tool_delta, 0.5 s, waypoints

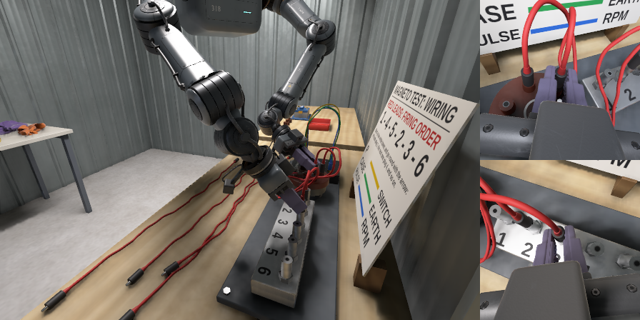R 122 283 422, 63 77 7, 12 -1 -99, 13. L 209 271 603, 54 44 -71, -79 0 -61, 13. Base. Camera 396, -1 39 92, 100 2 0

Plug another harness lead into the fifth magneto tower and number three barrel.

R500500500500500500487 L495500502500498500487 B500500500
